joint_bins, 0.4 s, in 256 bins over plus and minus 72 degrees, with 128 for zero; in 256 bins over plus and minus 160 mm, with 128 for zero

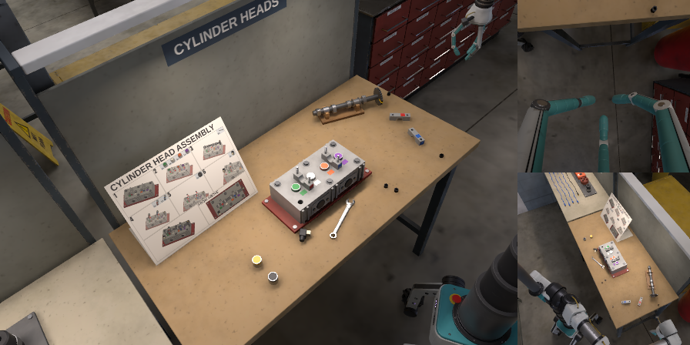R joints 49 111 -71 79 -73 69 -148, 266 -749 1014, 4 -5 -100, 44 -90 6, 33, tips 0 -23 199, 20 11 199, -20 11 200. Torso joints 440. Base. Camera 398 783 1952, 32 -58 -75, -92 -38 -10

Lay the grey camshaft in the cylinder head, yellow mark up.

121 120 141 154 95 115 173 49 128 128 128 128 128 128 128 128 128 128 128 128 128
